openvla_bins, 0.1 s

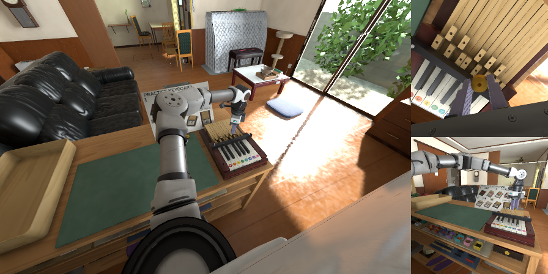R 158 -41 776, -1 69 72, 30 -69 66, 26. Base. Camera 660, 0 -69 -72

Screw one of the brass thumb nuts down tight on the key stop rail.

146 127 129 129 113 113 0 128 128 128
